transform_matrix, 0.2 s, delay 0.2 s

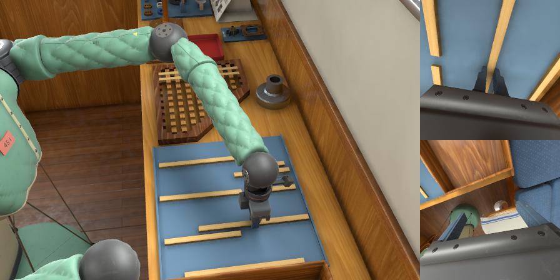R 568 -609 1074, 0 0 -100, 0 -100 0, 110. L 845 -235 865, 0 0 -100, 11 -99 0, 15. Base. Camera 706 -942 1871, 2 71 -70, 100 -2 0
right matrix: 1.000 0.000 -0.001 0.568 0.000 -1.000 0.001 -0.609 -0.001 -0.001 -1.000 1.074; gripper: 0.110
left matrix: 0.994 0.113 0.004 0.845 0.113 -0.994 0.001 -0.235 0.004 -0.001 -1.000 0.865; gripper: 0.015
base: 0.000 0.000 0.000

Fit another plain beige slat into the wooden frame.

right matrix: 1.000 0.001 -0.001 0.567 0.001 -1.000 0.002 -0.610 -0.001 -0.002 -1.000 1.074
left matrix: 0.994 0.113 0.004 0.842 0.113 -0.994 0.001 -0.228 0.004 -0.001 -1.000 0.894; gripper: 0.000
